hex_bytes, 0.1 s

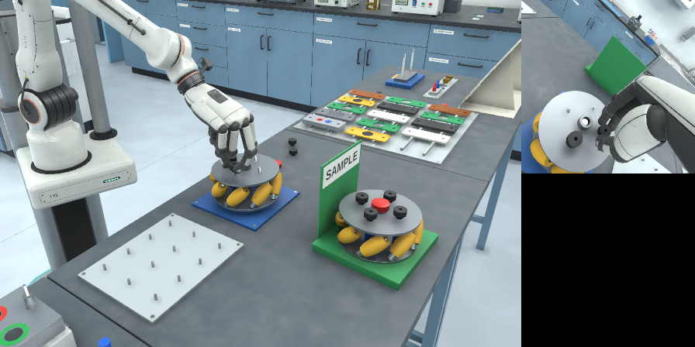R -72 494 949, 4 100 -4, 86 -6 -50, 17, tips 21 46 177, 34 84 178, 9 84 178, -14 61 80, -31 60 72. Camera 616, -1 48 87, 100 2 0

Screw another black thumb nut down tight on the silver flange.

7F97F58268057F7855FBD800800800800800800800800800800800800800800800
